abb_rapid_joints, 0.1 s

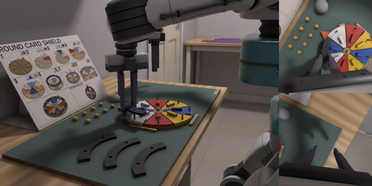R joints 94 43 -107 79 -84 78 19, 539 -291 104, -1 0 -100, 27 -96 0, 71. L joints 75 34 -86 97 -103 87 19, 462 139 67, 0 0 -100, -70 -71 0, 26. Torso joints 309. Base. Camera 66 874 359, 42 -86 -29, -90 -43 -2
T_ROB_R: MoveAbsJ [94.5,43.4,-106.6,79.1,-84.0,77.7,18.8], vmax, fine, tool0;
T_ROB_R: g_MoveTo 71.5;
T_ROB_L: MoveAbsJ [75.0,33.9,-86.0,97.3,-102.9,87.1,18.5], vmax, fine, tool0;
T_ROB_L: g_MoveTo 25.9;
Set_torso [308.8];
Set_base [0.0,0.0,0.0];

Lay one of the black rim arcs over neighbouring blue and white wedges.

T_ROB_L: MoveAbsJ [74.9,33.9,-86.1,97.2,-103.0,87.0,18.3], vmax, fine, tool0;
T_ROB_L: g_MoveTo 22.2;
